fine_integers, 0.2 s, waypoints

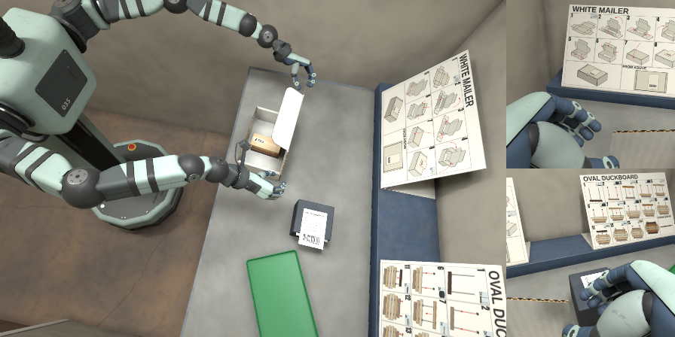R 770 -62 991, 46 61 -64, 80 -59 1, 30, tips 13 18 104, 18 60 106, 4 61 105, -11 61 102. L 782 302 990, 43 -64 -64, -83 -55 -1, 30, tips 13 -18 104, 18 -60 105, 4 -61 105, -10 -61 102. Base. Camera 736 -357 1744, -5 38 -92, 96 26 5
77013,-6181,99106,-22720,-11523,-10742,2971,1263,1816,10446,1778,6018,10577,377,6076,10523,-1059,6095,10190,78186,30197,98989,22278,-11963,10558,3012,1284,-1799,10448,1773,-6036,10541,351,-6108,10515,-1034,-6132,10195,0,0,0

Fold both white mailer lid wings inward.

76788,-3291,99119,-22707,-11433,-10875,2887,1259,1889,10446,1781,5951,10578,377,6020,10525,-1060,6036,10191,77821,27411,99061,22124,-11984,10671,2255,1281,-2158,10398,1773,-5760,10491,350,-5953,10516,-1034,-6047,10196,-65,63,-10
